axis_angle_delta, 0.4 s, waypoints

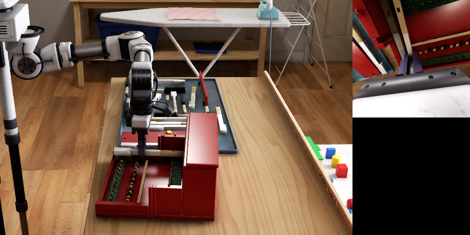R 631 -338 75, 0 0 -100, -10 -100 0, 10. Base. Camera 654 -1842 843, 5 91 -40, 100 -5 1

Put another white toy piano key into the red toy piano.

position: 0.1 -0.1 -1.1; rotation: 0.98 0.18 -0.13 0.5; gripper: 0.6
